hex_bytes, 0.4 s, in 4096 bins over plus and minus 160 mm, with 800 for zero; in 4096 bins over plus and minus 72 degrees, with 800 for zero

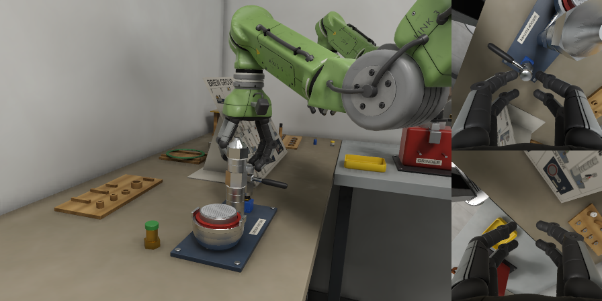R 318 117 1137, 0 100 0, -47 0 88, 31, tips 18 -23 146, 18 24 147, -18 24 147, -18 -24 147. L 45 183 692, 0 100 1, -97 0 -24, 28, tips 19 21 146, 18 -22 146, -18 -21 146, -18 21 146. Base. Camera 287, 1 22 97, 100 -3 0

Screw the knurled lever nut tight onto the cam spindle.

800800800800800800C0680080080080080080080080080080080080080B8457FC7FE8005E5C9480080080080080080080080080080080D801800800800
